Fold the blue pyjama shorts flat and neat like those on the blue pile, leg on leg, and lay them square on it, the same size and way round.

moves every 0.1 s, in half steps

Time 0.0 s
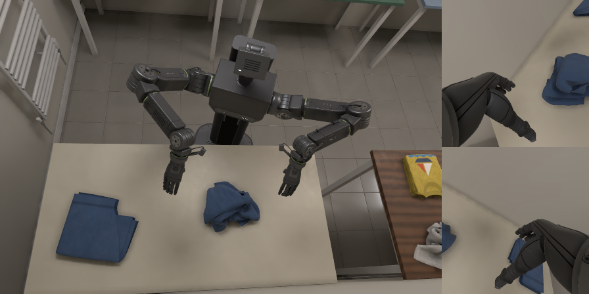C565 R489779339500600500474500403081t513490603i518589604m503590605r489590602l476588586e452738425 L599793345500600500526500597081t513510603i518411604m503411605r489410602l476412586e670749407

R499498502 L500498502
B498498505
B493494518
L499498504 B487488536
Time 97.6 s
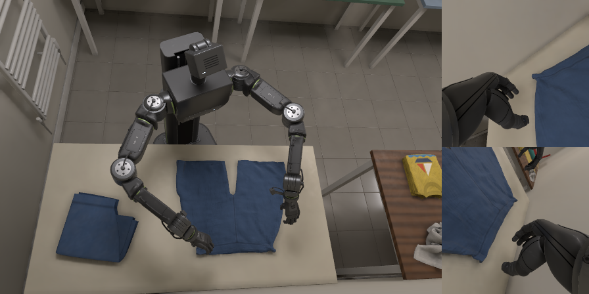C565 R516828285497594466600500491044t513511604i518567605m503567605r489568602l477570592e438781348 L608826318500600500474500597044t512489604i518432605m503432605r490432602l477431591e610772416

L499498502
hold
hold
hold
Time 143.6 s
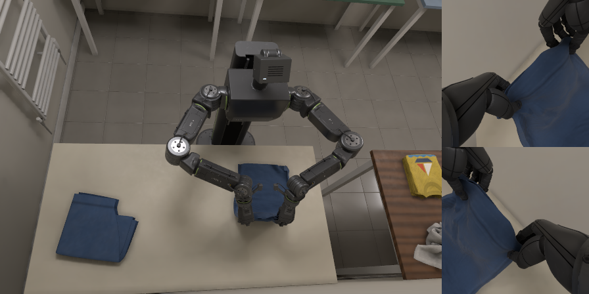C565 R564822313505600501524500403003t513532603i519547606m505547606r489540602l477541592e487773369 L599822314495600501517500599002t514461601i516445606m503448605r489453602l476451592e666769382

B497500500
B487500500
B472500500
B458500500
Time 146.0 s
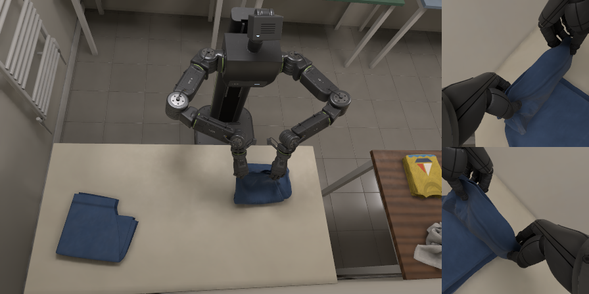C565 R561822365505600501524500403002t512531604i519547607m502545606r489539602l477540592e484773420 L596822366495600501517500598002t514461601i516445606m503448605r489453602l476451592e663769433

Rm502488494
R499500504 L499500504
R499504515496500499500 L499504515496500501500
R500506525491500498500 L500506527492500502500
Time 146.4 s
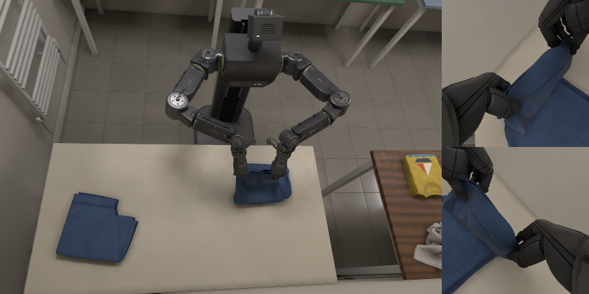C565 R561822365505600501524500403002t512531604i519547607m500545606r489539602l477540592e484773421 L596822366495600501517500598002t514461601i516445606m503448605r489453602l476451592e663769433

R500510535487498497500i496477489 L501510537486500503500
R499514539485498496500 L500514543484500504500
R498520544483498496500 L501520547482500502500
R499524546483498496500 L500526549482500502500
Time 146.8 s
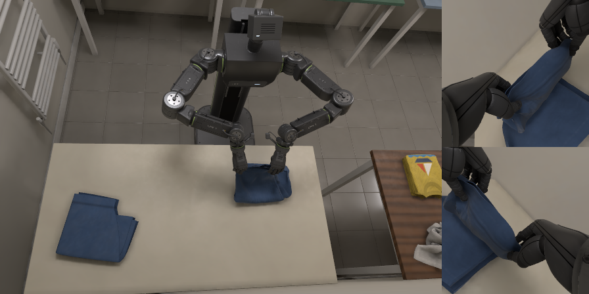C565 R561825371508599491525490404002t512531604i519547607m500545606r489539602l477540592e480775422 L596825373493599491517510598002t514461601i516445606m503448605r489453602l476451592e668771436

R500528549480498495500 L500530551480500503500
R500530551480498495500 L501532553479500505500
R500534551478498493500 L501534553479500505500e523536517
R500536549478498493500e484534510 L500536551477500506500e523538517
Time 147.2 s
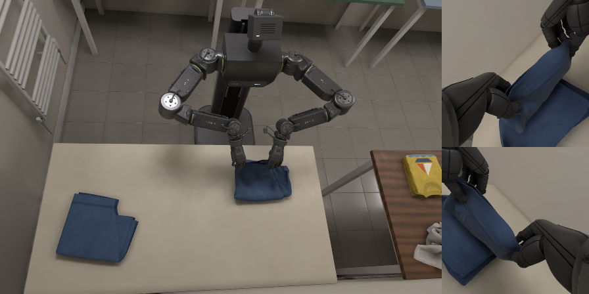C565 R561830379511597480525478406002t512531604i519547607m500545606r489539602l477540592e476780424 L596830381491597479517522596002t514461601i516445606m503448605r489453602l476451592e673776440

R499540546478498493500 L499540548476500504500t503479488
R498540544478498493500 L501542545476500504500
R498542542478498495500 L500542541478500503500
R499542539480498495500 L499542537479500505500t503479488
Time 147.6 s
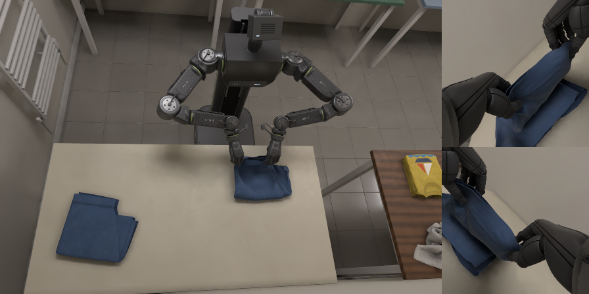C565 R561837385514594468525465410002t512531604i519547607m500545606r489539602l477540592e474787426 L596837387489593466516535592002t514460601i516444606m503448605r489453602l476451592e675784442

R498540535480498495500 L500542535481500505500
R499540531482498494500 L499540531483500504500
R498536525485498496500 L500534525484500502500r500501500
R498530519487500497500e501530506 L500528518486500501500
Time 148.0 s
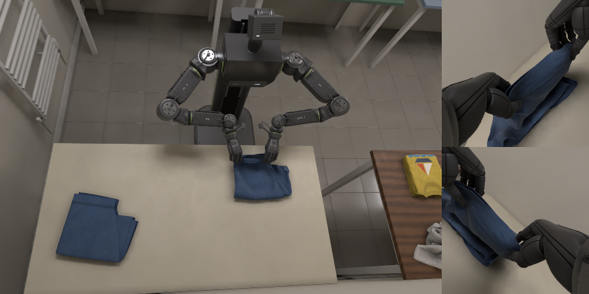C565 R561843390517589459525456414002t512531604i519547607m500545606r489539602l477540592e473795427 L595843392487589457515545588002t514460601i516444606m503448605r489453602l476451592e676792444

R499518513t505532483e500516502 L501518512
R500508508496500499500e502504500
hold
hold
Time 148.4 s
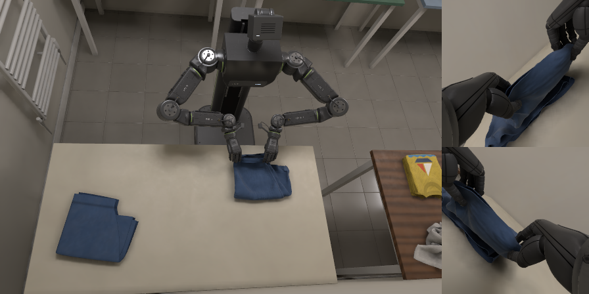C565 R561845391518588456524453415002t512532604i519547607m500545607r489539602l477540592e474797428 L595845393487588455515547587002t514460601i516444606m503448605r489454602l476451592e676795445

hold
hold
R499508502498498499500 L500508502498500500500
R499518502495498497500 L501518504494500501500
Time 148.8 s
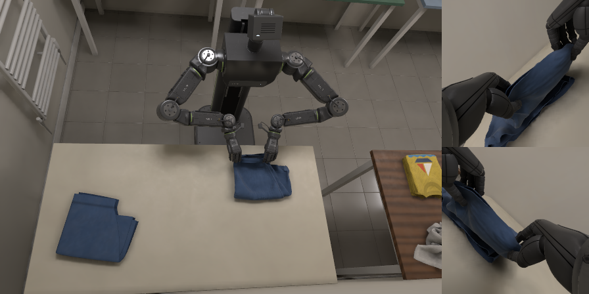C565 R561845391518588456525453415002t512532604i519547607m500545607r489539602l477540592e474797428 L595845392487588454515547587002t514460601i516444606m503448605r489454602l476451592e676795445

R497530505491496496500 L502528508490500502500e497522503
R497534505489496497500 L502532510488500503500
R498536507489496497500 L502532508488500503500
R497532505489496497500 L501530506490500502500
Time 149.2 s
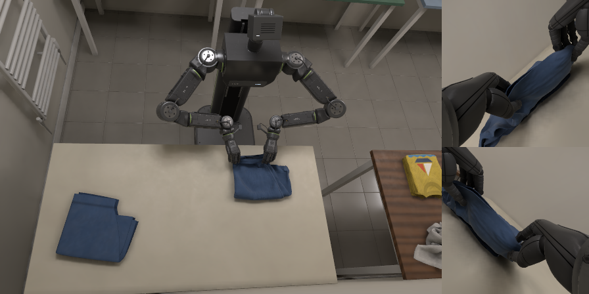C565 R560851391521585452526448419002t512532604i519547607m500545607r489539602l477540592e473802429 L596851393486585449515553584002t514460601i516444606m503448605r489454602l476451592e676799446

Ri496476489 L501520504
R499510502 L501510504
hold
hold
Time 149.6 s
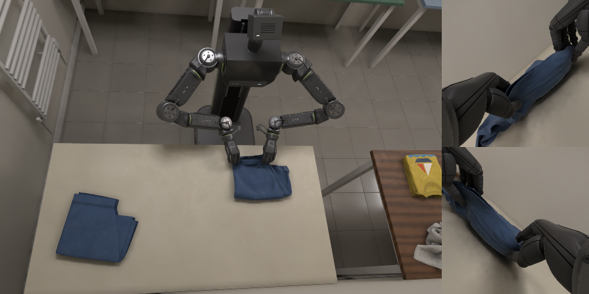C565 R560853391522584450526445420002t512532604i519548607m500545607r489539602l477540592e473804430 L596853394485584448515554583002t514460601i516444606m503448605r489454602l476451592e676801446

R499500502
hold
Rt504529485i497478490m504489494r500501500l499501500 L500500502t502482490i501520493r500499500
Rt502516494i498490496m503496497r500507500l498507501 Lt500495497i501513496m501504498r500496500l500496500
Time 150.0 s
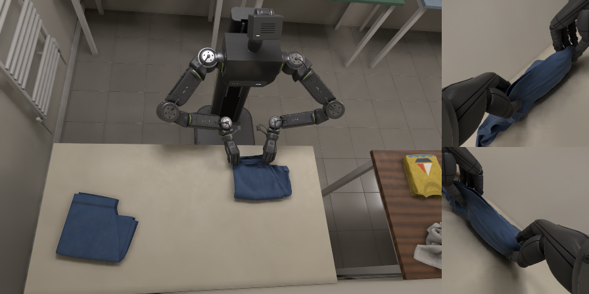C565 R560853391522584450526445420003t513531604i518548607m503546607r489539603l477540592e473804430 L596853394485584448515554583002t515460601i518444606m503448605r489453602l476451592e676801446

Rt501499500i499503499m501506499r500512500l499512501 Lt499510503i501505499m501500500r500493500l500494500
Rt500493501i500507499m500509499r500513500l500513500 Lt497515504i499501499m500498500r500493500l500494500
Rt500492501i499508499m500509499r501511500l501512500 Lt497516503m500497500r500495500l501495500
Rt499492500i499506498m501506499l501506499 Lt498512502
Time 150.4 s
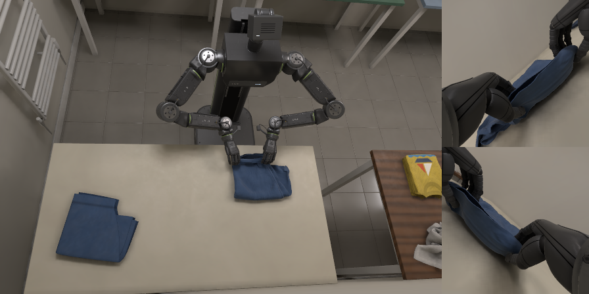C565 R560853391522584450526445420017t513525605i518555606m503555605r490553602l476555592e473804431 L596853394485584448514554583017t513475604i518445605m503446605r489446602l477445592e676802446

Rt500496500i500502499m500501500r500503500l501503499 Lt499508501m500499500
Rt500499500i500499500 Lt500502500l500499500
Rt500496500i500504500m500504500r499505500l500506500 Lt500503499i500495500m500495500r500494500l500494500
Rt500493500i500508500m500508500r500509500l500510500 Lt500505499i500491500m500491500r500491500l500491500
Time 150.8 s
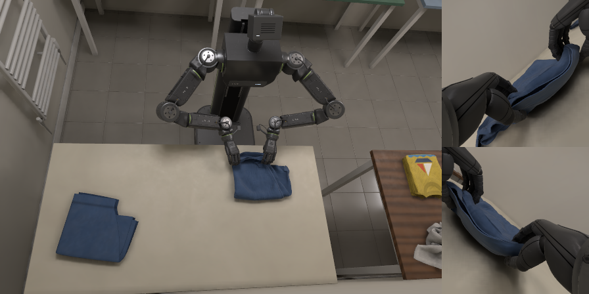C565 R560853391522584450526445420021t513522605i518556605m503555605r489556603l477557592e473804431 L596853394485584448514554583023t512480605i517445605m503445605r489445602l477443592e676802446

Li500492500m500492500
Rl500505500
hold
hold
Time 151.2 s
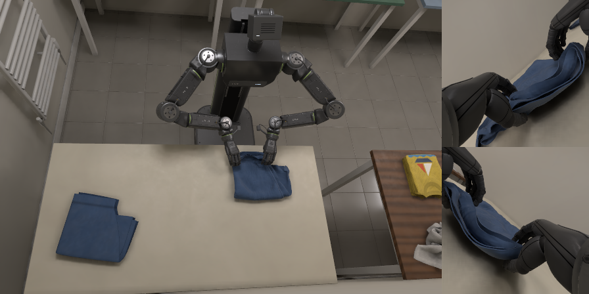C565 R560853391522584450526445420035t513516604i518564605m503563605r490564603l477566592e473804431 L596853394485584448514554583036t512485604i518437605m503437605r489437602l477435592e676802446

hold
hold
hold
hold
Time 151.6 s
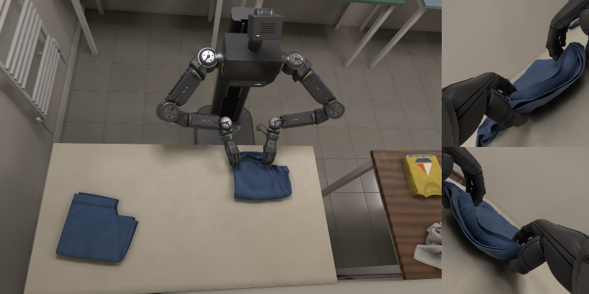C565 R560853391522584450526445420035t513515604i518564605m503563605r490564603l477566592e473804431 L596853394485584448514554583036t512485604i518437605m503437605r489437602l477435592e676802446

R499500506505498503500 L499500506504500499500
R500500510509498504500 L498500511508502498500
R499500515514498505500 L499500515514502497500
R500498518515498504500 L500500516517502496500
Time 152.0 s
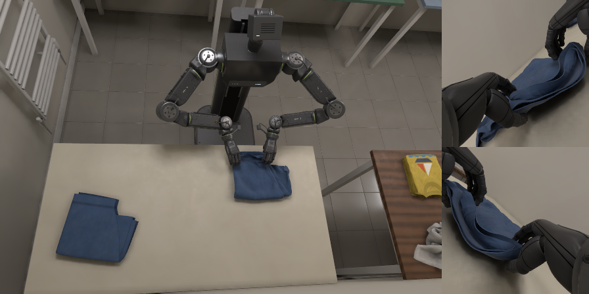C565 R560854393521587454528450418035t513515604i518564605m503563605r490564603l477566592e472803430 L596853395486587452516550585036t512485604i518437605m503437605r489436602l477435592e676801446

R501498520518498506500e500478492 L499500521519502495500
R500500525520496507500 L498500525522504497500
R499500529525496508500 L499502529524504496500
R500502533525496508500 L498502533526504496500e503476495
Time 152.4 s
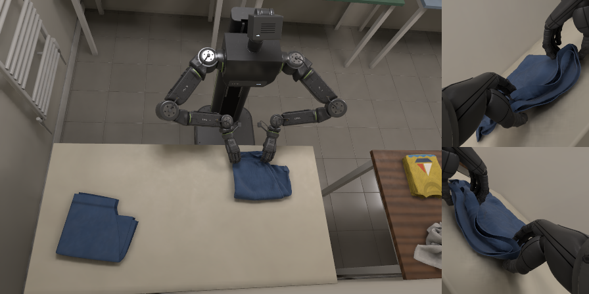C565 R560854397518592466531462413035t513515604i518564605m503563605r490564603l477566592e472800429 L596854399487592463518539590036t512485604i518437605m503437605r489436602l477435592e677798446

R499502539527494510500 L497502540527506493500e502472493
R501502547527494510500 L497502546527506493500e502472493
R501502553528492512500 L499502554529508493500
R501502555528492512500 L499502556529508493500
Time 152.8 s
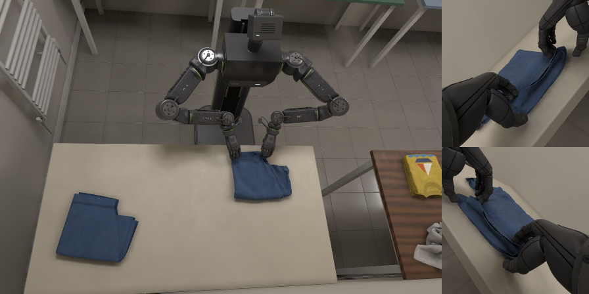C565 R560855405513597481536477410035t513515604i518564605m503563605r490564603l477566592e473797428 L595855407489597479523523595036t512485604i518437605m503437605r489436602l477435592e677794445

R497502548528492512500 L497502548529508491500
R494498536525492510500 L498500535527508491500
R489488521520492507500e491462498 L500488518521508493500
R484474510515494504500e488456503 L504474507516506496500m500501500
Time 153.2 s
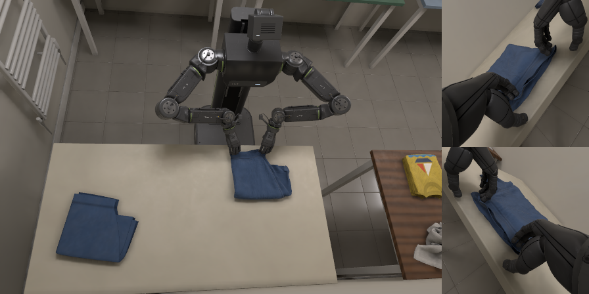C565 R559855411509599493540490409035t513515604i518564605m503563605r490564603l477566592e472793428 L595855413493599492527510596036t512485604i518436605m503436605r489436602l477435592e677790445

R483456504511496503500e485450506 L509456502512504497500
R482442500509498504500e478448510 L514442499510504498500
R483432496507496504500 L518434498508504498500
R484428492507496504500 L519430495506504499500
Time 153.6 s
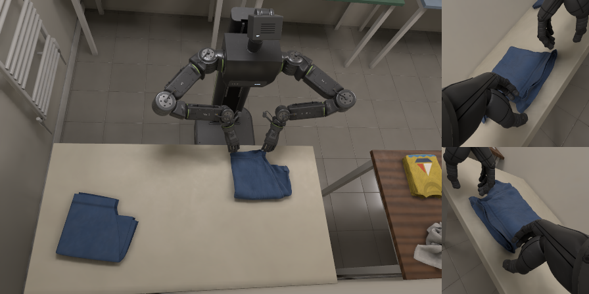C565 R556845410506600500543497410035t513515604i518564605m503563605r490564603l477566592e469785429 L598845413494600499530503595036t512485604i518436605m503437605r489436602l477435592e680783447

R485430489 L519432495506502499500e520446524
R485438489505498503500 L517438496506502499500
R488456493 L512456499
hold
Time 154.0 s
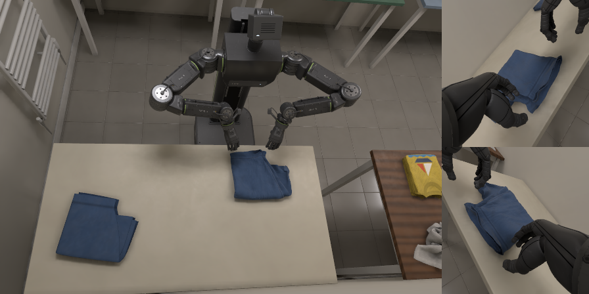C565 R553836409505600502544500410035t513515604i518564605m503563605r490564603l477566592e466778431 L601836412495600502531500595036t512485604i518436605m503437605r489436602l477435592e682775450

hold
hold
hold
hold
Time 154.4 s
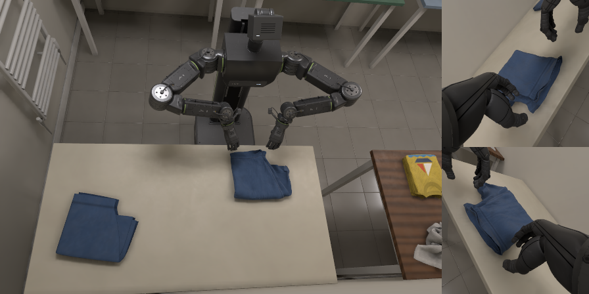C565 R553836409505600503544500410035t513515604i518564605m503563605r490564603l477566592e466777432 L601836412495600502531500595036t512485604i518436605m503437605r489436602l477435592e683775451

R506494484500502500500t500494500i500505500m500506500r500505500l500505500 L504494485500498500500t501506500i500494500m500493500r500494500l500494500
R511490469t500489500i500511500m500511500r500511500l501508500 L508490467500496500500t501511500i500489500m500488500r500488500l500488499
R518486448502504500500t500488500i500511500m500511500r500511500l501509500 L514486449502494500500t500511500i500489500m500488500
R520486439502506501500 L516486438502494500500l500494499
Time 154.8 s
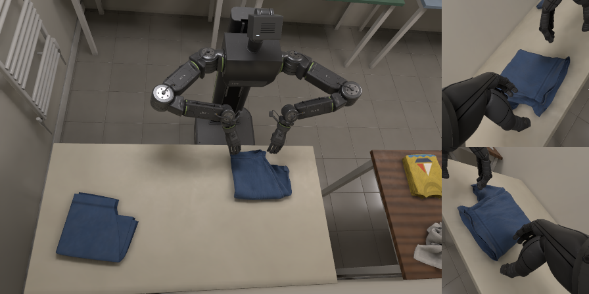C565 R555834403505600503543501410056t512505605i518574605m503573605r490574603l477574592e468776430 L602834406495600502529499596056t513495604i518426605m503426605r489426602l477423591e682774450

R522486429502508501500 L518486430502494500500r500497500
R525488424502508501500l499502499e540486472 L520486423501494498500e486486485
R525490418502508501500m500501500 L521488417502492500500e481486480
R526490411502510501500 L520490413504490499500
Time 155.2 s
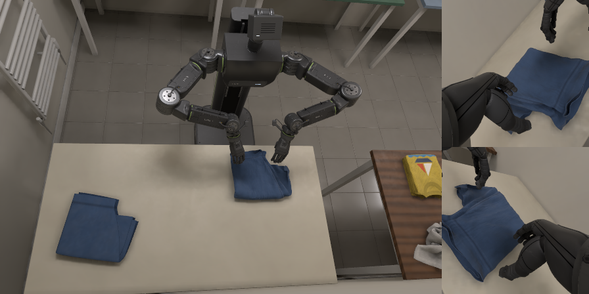C565 R559833390503600505539504408060t512503604i518575605m503575605r490576603l477576591e474774426 L606832393495600504525497597060t512497604i518425605m503424605r489424602l477423591e680772448

R525492408502510501500l500499500 L519494409504490499500
R524496406502510500500l501499501 L516496406504490499500
R523500408502510500500 L516498404501490498500
R523502408502510501500e559504471 L512502405501490498500e457500459
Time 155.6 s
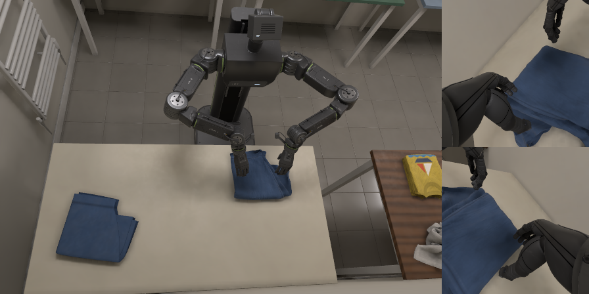C565 R563832374503600508533506406060t512503604i518575605m503576605r490576603l477576591e483774421 L609832378496600507520494598060t512497604i518425605m503424605r489424602l477423591e676771443

R519510411502510501500l500501500e561508473 L510510407502490500500e452504456
R518518413502508501500e564514474 L509518409502492500500
R516528420502508501500e562524477 L508526414502492500500
R515532424502508501500e563530479 L505532420502492500500
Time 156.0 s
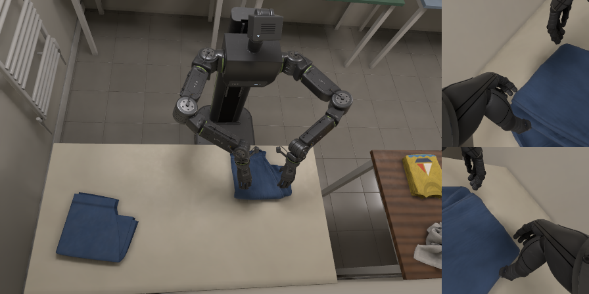C565 R567835360503599510529509405060t512503604i518575605m503576605r490576603l477577591e493776417 L610835362496600509515492599060t512497604i518425605m503424605r489424602l477423591e668773436

R513536433e561528481 L503534427501492498500
R510536440500506500500e558530484 L501536436501494498500
R508536449500506500500 L501534444501494498500
R506530457500506500500 L499530453502496500500
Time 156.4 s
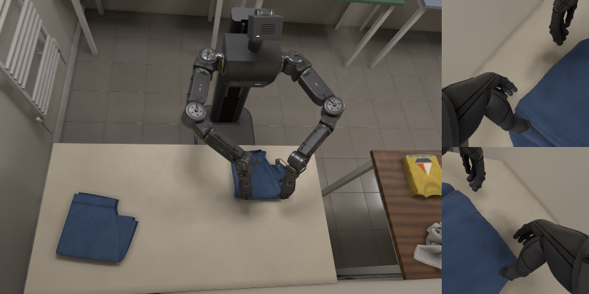C565 R569841350503599511525510404060t512503604i518575605m503576605r490576603l477577591e502780414 L611841351496599511511490599060t512497604i518425605m503424605r489424602l477423591e660777430

R504520472 L499520469
hold
hold
R499498502500500500500
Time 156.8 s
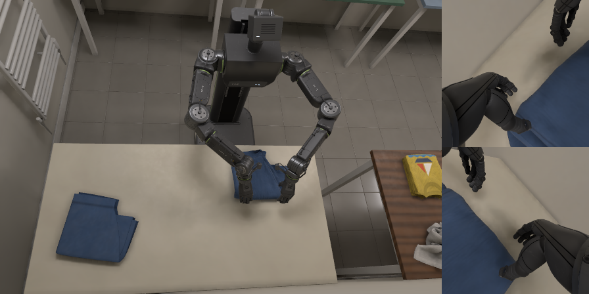C565 R569843347503599511524510404060t512503604i518575605m503576605r490576603l477577591e505783414 L611843348496599511511489599060t512497604i518425605m503424605r489424602l477423591e656779428

hold
hold
R500500502
hold
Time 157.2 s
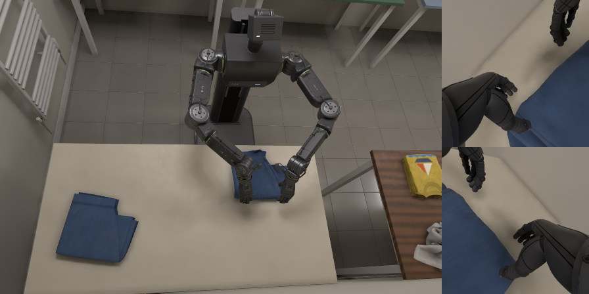C565 R569843347503599512524511404060t512503604i518575605m503576605r490576603l477577591e506783414 L611843348496599511511490599060t512497604i518425605m503424605r489424602l477423591e656779428

R500504502 L499504502
R499516502 L499514502
R499528502 L498528500
R499540502 L500540500
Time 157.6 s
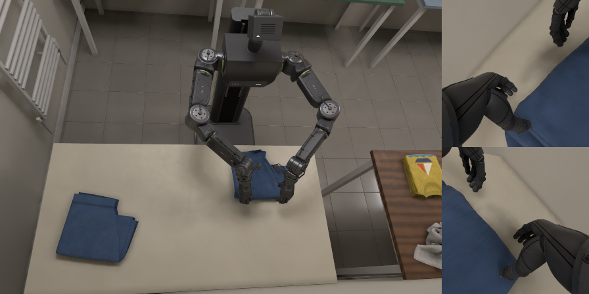C565 R569845347503599512524511404060t512503604i518575605m503576605r490576603l477577591e506784414 L611845348496599511511490599060t512497604i518425605m503424605r489424602l477423591e656780428

R500546500 L500548500
R500550500 L500552500
R500548500 L498548500
R499542502 L498542500
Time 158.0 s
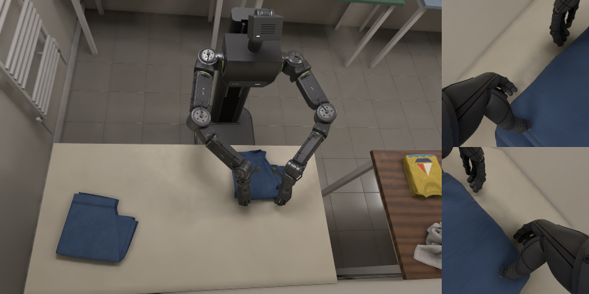C565 R569854347503599512524511404060t512503604i518575605m503576605r490576603l477577591e508789414 L611854348496599511511489599060t512497604i518425605m503424605r489424602l477423591e654785427

R499532502 L498530500
hold
L500506502
hold
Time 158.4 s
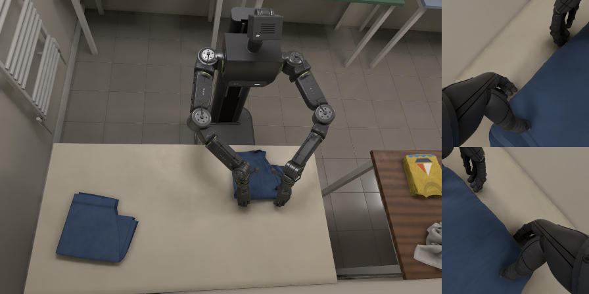C565 R569857347503599511524510404060t512503604i518575605m503576605r490576603l477577591e508791414 L611857348496599511511490599060t512497604i518425605m503424605r489424602l477423591e653787427

Lt501500500
Rt500501500 Lt501500501
Rt500503500i500498500m500497500r500498500l500499500 Lt501498500i500502500m500502500r500502500l500502501
Rt501507500i500495500m500498500r500494500l500494501 Lt501497500m500503500
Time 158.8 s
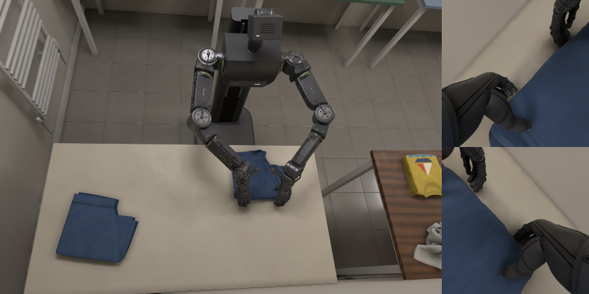C565 R569857347503599511524510404059t512503604i518574605m503575605r490575603l477575592e508791414 L611857347496599511511490599059t512497604i518426605m503425605r489425602l477424591e653788427

R499502504t501515500i500491500m500496500r500493500l500494500 L499502506t501497500i500504500r500502500
R498502507t502526497i500486499m500492499l499496500 Lt501495500m500502500r500507500l500506500
R498502509t502529495i500486498m500490499r500495500l499498499 L500502508t501485500i500508500m500504500l500506500
R498502509t502532491i499483497m500488498r500494500l499496499 L500502508t502475497i500513499m500507499r500506500l500505500
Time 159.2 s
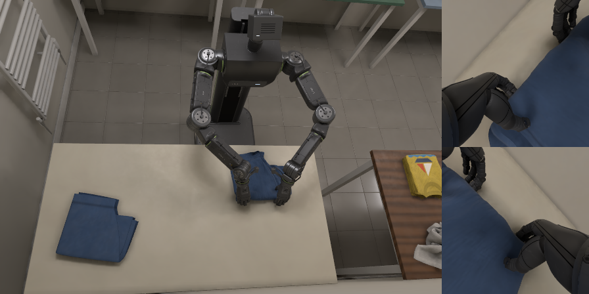C565 R569857347503599512524511404028t514523603i518561604m503567604r490568603l477569592e508791414 L611857348496599511511490599048t512491604i518432605m503428605r489431602l477431592e654788427

R498502507t501521493m500491499r500492500l500495500 L500502510t502473496i500514499m500508500r500504500l500503500e500492498
R496502507t500508497i500494499m500496500r500496500 L500502510t503469491i500517497m500511499r500506500l500505500e502490501
R496502507t499491503i500502501m500500501l500499500 L500502508i500514497m500511499r500508500l500508500e500496498
R496502509t498482505i501507502m500503502r500502499l500501500 L500502508t501489497i500510498r500510500l500509500
